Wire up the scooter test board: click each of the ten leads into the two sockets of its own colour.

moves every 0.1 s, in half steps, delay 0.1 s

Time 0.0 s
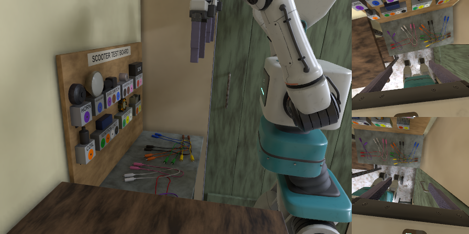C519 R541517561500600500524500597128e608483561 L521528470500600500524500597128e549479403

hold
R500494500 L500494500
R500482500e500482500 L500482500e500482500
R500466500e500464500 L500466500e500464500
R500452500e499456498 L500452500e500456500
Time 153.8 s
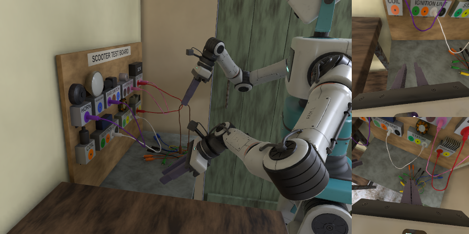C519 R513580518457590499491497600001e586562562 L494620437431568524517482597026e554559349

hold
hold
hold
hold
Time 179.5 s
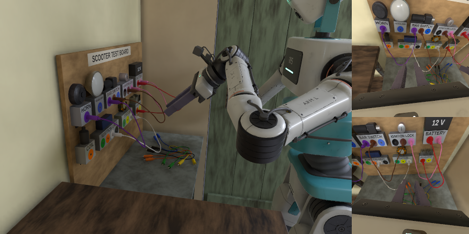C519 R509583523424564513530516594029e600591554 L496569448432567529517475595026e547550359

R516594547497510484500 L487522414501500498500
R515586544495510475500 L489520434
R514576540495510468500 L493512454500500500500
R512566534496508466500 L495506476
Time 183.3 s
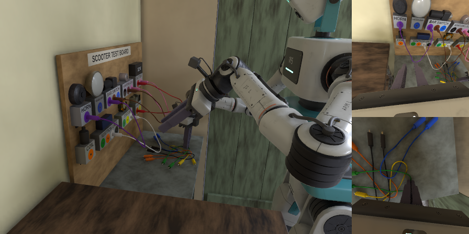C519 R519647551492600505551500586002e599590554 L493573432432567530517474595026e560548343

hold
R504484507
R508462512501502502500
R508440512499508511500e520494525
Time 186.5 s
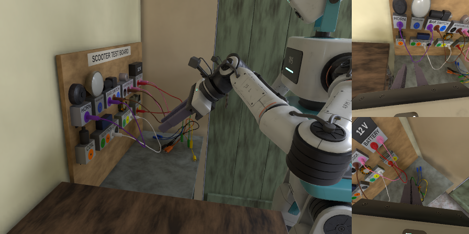C519 R521584551433572519569550553002e611595554 L493573433432567530517474595026e559547343

L518510534501506502500
L530516554501510504500
L542522571503514503500
L547524582504518505500
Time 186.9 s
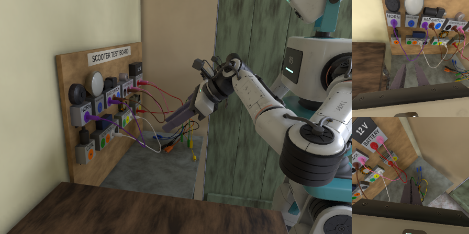C519 R521584551433572519569550553002e611595554 L498576442433566534523474594030e556552348

L551524587504520505500
L554526590502520506500e474536552
L552528591502522508500e478534552
L552526591504524507500
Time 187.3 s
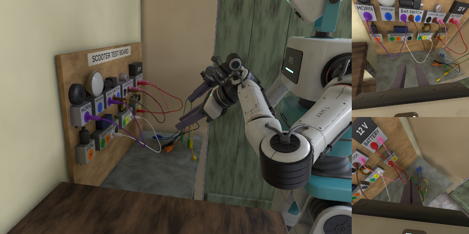C519 R521584551433572519569550553002e610595555 L510581461436562545537474589030e551560360

L551526589504524505500
L551526589504524505500
L552528591504522507500e492534557
L554526590504522507500
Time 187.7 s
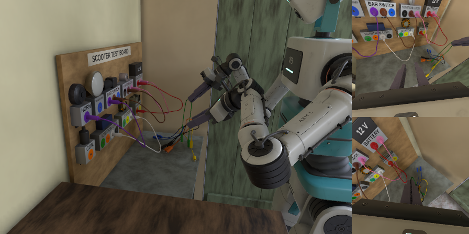C519 R521584551433572519569550553002e610595555 L521587481442558558554474580030e548569373

L554526590504522505500
L551526589504522505500
L551526589504520505500e502524562
L548530590504518505500e503520566
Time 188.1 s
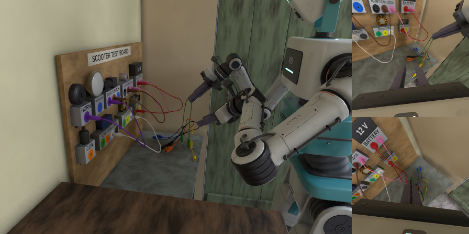C519 R521584551433572519569550553002e610595555 L533593501450554568567475570030e548576387

L539532591502516506500
L525538591501510502500
L510540591500504500500
L495542583500502500500e512510569
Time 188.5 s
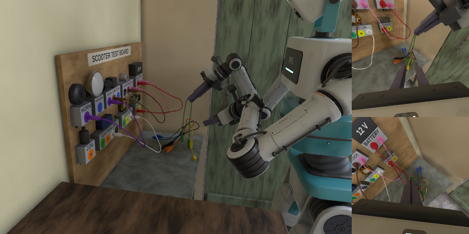C519 R521584551433572519569550553002e610595555 L540601522455552573574476563030e551580404

L485540569e508502556
L479532550e508500539
L481522535e505498525
L488512516
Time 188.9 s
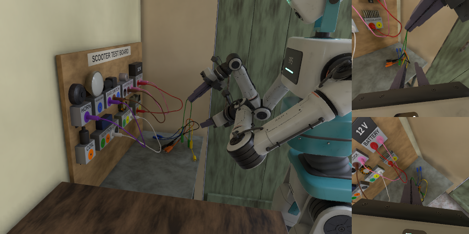C519 R521584551433572519569550553002e610595555 L537609536455552573574476563030e553581414

hold
hold
hold
L498500501
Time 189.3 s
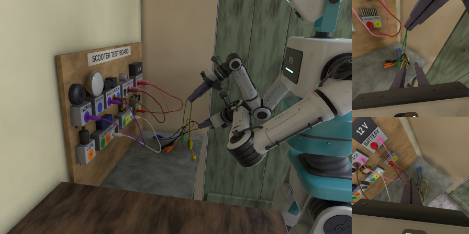C519 R521584551433572519569550553002e611595554 L536610537455552573574476563030e553581414

L493504506500500500496
L485514519
L478520525
L480520525
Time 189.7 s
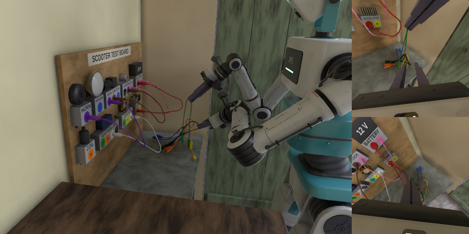C519 R521584551433572519569550553002e611595554 L534612540455552573574476562030e554580417

L486514517
L494506508
hold
hold
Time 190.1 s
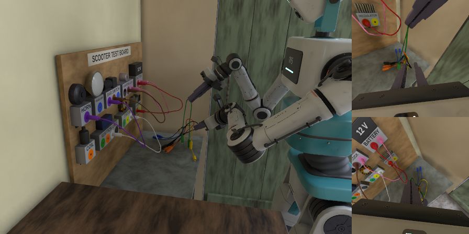C519 R521584551433572519569550553002e611595554 L531614543455552573574476562026e554580419

L499500498500500500474
hold
hold
hold
hold
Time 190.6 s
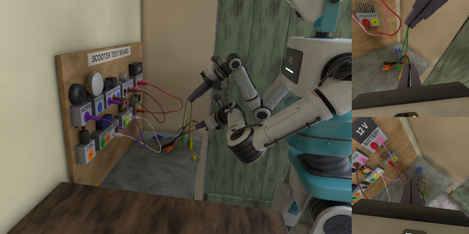C519 R521584551433572519569550553002e611595554 L531614543455552573574476562002e554580419

hold
hold
hold
hold
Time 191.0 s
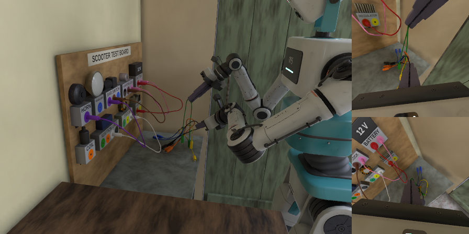C519 R521584551433572519569550553002e611595554 L531614543455552573574476562002e554580419

R499496498501502502500 L499518502
R496490495499506504500 L499534504498500499500
R496486493500508506500 L499542504497502497500
R496484493500512508500 L499544504496502495500e503500510
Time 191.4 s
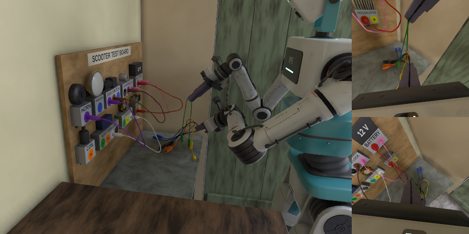C519 R521583550432570521569552551002e609595553 L531619543456553573574476563002e556582420

R496484493501514510500 L499546504494502495500
R495484491501516510500 L497546505494502495500
R495482491501516510500 L497546505494502495500
R493482492501516510500 L499546504494502495500
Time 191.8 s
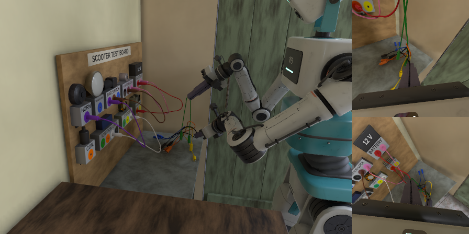C519 R520580548430565529570556543002e606596550 L531630544459557571574476562002e557582422

R496484493501514510500 L499546504494502495500
R496486493500510508500 L499546502494502495500
R496488493500508506500 L499542504494500495500
R497490497499506504500 L499536502497500497500e505496515
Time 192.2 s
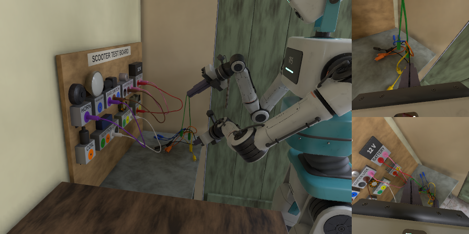C519 R519576547429560536570561537002e604596547 L530640545462561569574476562002e560583426

R499494498 L499520502e498496509
Re495498506 Le499498502
hold
hold
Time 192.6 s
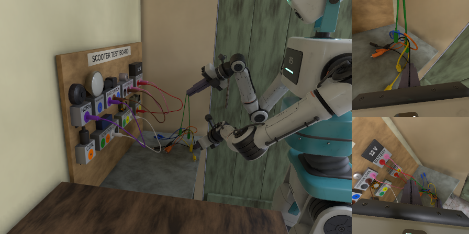C519 R518575546429559537570562535002e603596547 L530643546462562569574476562002e559582427

hold
hold
R496486495502506506500
R494472487501510512500
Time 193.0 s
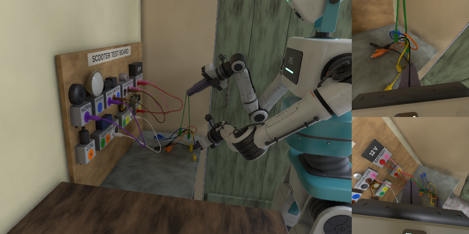C519 R518575546429559538570562535002e602595547 L530643546462562569574476562002e559582427

R494464479501512516500
R493462475500514521500
R490464474500514523500e485506463
R491468471502514522500e490510447
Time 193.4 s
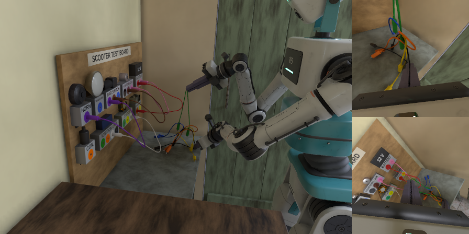C519 R517567542426549545564571528002e597596541 L530643546462562569574476563002e559582427

R493472469502514520500e494514439
R492474467502514520500e498512436
R493478469501512518500e502510437
R494484473502508514500e506506444
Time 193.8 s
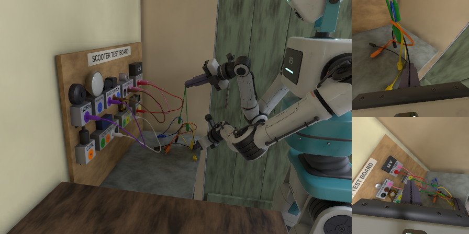C519 R515561535424537554555580522002e597598527 L530643546462562569574476563002e559582427

R497492484e505504467
Re501500489
R500500500500500500500
hold
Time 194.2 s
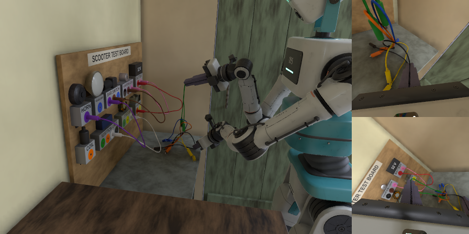C519 R514560532424533556552582522002e597599522 L530643546462562569574476562002e559582427

hold
hold
hold
hold
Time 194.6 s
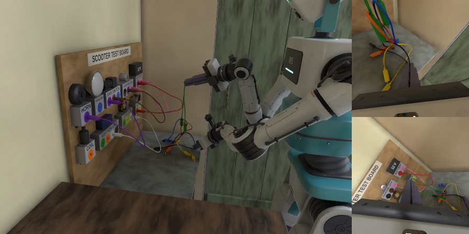C519 R514560532424533556552582521002e597599522 L530643546462562569574476562002e559582427

hold
hold
hold
L500500500500500500526
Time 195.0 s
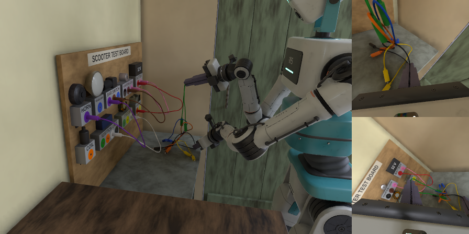C519 R514560532424533556552582521002e597599522 L530643546462562569574476562002e559582427

hold
hold
hold
hold
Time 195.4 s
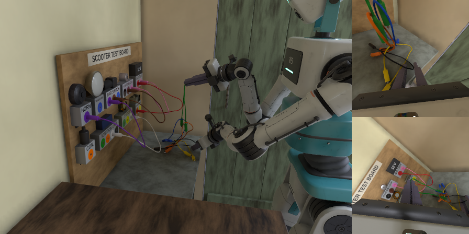C519 R514560532424533556552582522002e597599522 L530643546462562569574476562028e559582427

hold
hold
L505492490501500502500
L511482480501500504500
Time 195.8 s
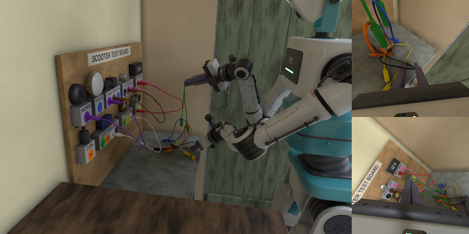C519 R514560532424533556552582521002e597599522 L531642545462562569574476562028e559582426

L516466468506500507500
L516448462510498512500
L508428462511498516500
L498412471514498519500
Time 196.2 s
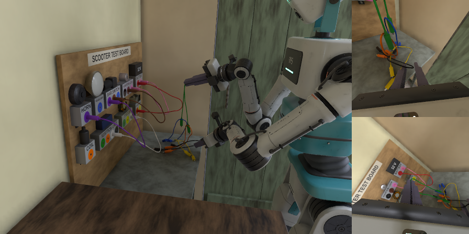C519 R514560532424533556552582522002e597599522 L533631537457554572576478562028e558586414

L491410478514498519500e491498461
L490418482513498515500e487492470
L492436486510500512500
L495454491507500508500
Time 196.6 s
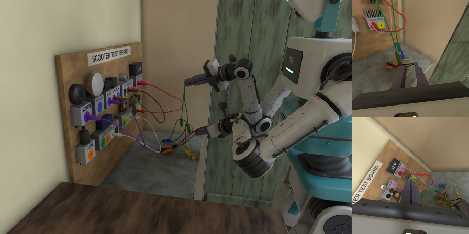C519 R514560532424533556552582522002e597599522 L532614533451542576577482561028e556585407

L496474495
hold
hold
L500500500
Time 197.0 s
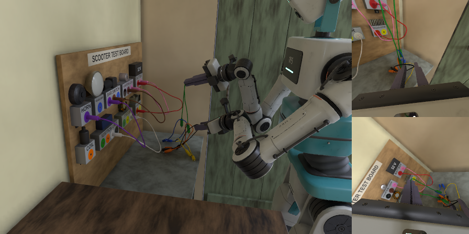C519 R514560532424533556552582522002e597599523 L531610532450540576578482561028e556585406

hold
R501500502 L504502499
R501500510e505502496 L515510495498496501500
R499500519e510506491 L526516490498494499500
R501500525e514506490 L531516491498494499500
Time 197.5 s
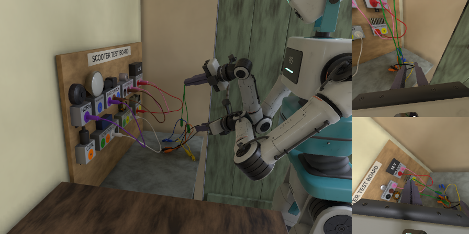C519 R514560534424534556553582521002e599600522 L534612531448541575576483563028e558587406

R500500527 L532518488498494499500
R501500525 L530518489498494499500
R501500518 L524516491
L513508496499498498500
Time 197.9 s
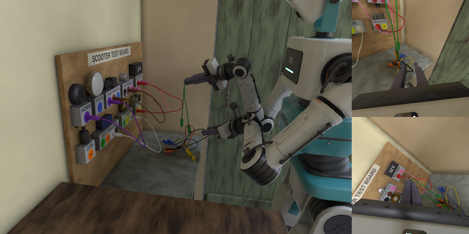C519 R515560539424534556552582522002e600600523 L541616529446543572574483566028e563591407

hold
hold
hold
hold
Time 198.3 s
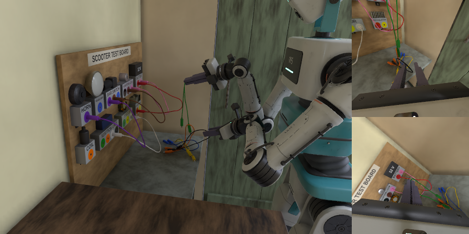C519 R515560539424533556552582522002e601600523 L541616529446543572573483566028e563591407

hold
hold
hold
hold
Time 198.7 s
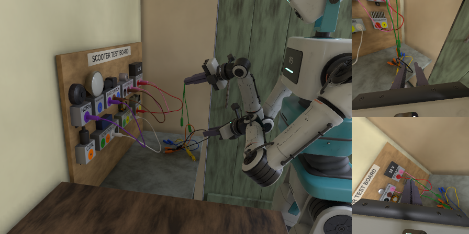C519 R515560539424533556552582522002e600600523 L541616529446543572573483566028e563591407

hold
hold
hold
L488494493501500502500
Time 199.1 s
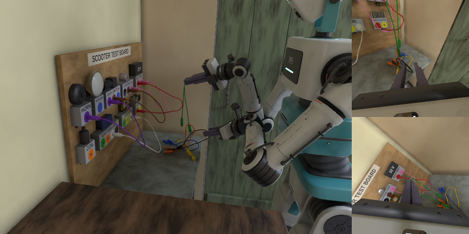C519 R515560539424533556552582522002e600600523 L541616529446543572573483566028e563591407

L473488485499502504500e478484483
L459482481499502504500e468478478
L453482483498502507500e471478479
L452490500498502507500
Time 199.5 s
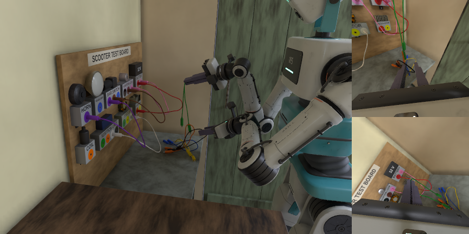C519 R515560539424533556552582522002e600600523 L533613525445542572574486565028e558587402

L455502516498502507500
R501500502 L467510522499502504500
L479510521499502502500
L491506513
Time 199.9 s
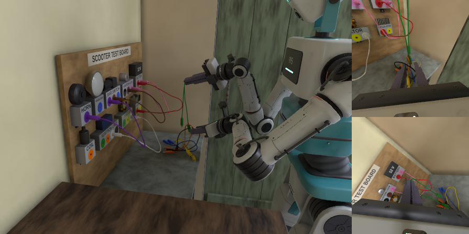C519 R515560539424533556552582521002e600600523 L525614529445541573576489564028e556585405

hold
hold
L500500500500500500490
L500500500500500500472
